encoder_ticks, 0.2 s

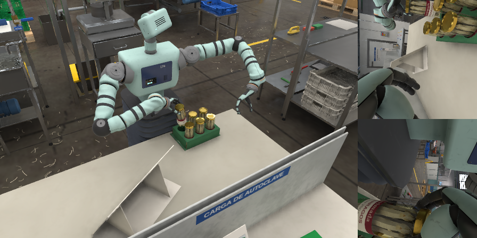R joints 56 43 -64 136 -114 47 101, 243 59 208, 31 64 -70, -83 55 13, 47, tips 14 8 105, 18 68 105, 4 68 105. L joints 49 97 -59 104 165 -51 -108, 462 342 231, 55 -17 -82, 16 98 -10, 65, tips 13 -1 105, 18 -78 105, 3 -78 105. Torso joints 291. Base. Camera 1311 -553 1088, -69 39 -61, 49 87 0
2680,2538,1315,3596,750,2586,3193,47,14,8,105,18,68,105,4,68,105,2609,3154,1379,3227,3921,1471,817,65,13,-1,105,18,-78,105,3,-78,105,291,0,0,2048

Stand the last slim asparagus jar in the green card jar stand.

2672,2542,1293,3587,746,2567,3181,32,14,37,99,17,50,102,4,57,103,2609,3155,1380,3227,3922,1470,817,65,13,0,105,18,-78,105,3,-79,105,291,0,0,2048
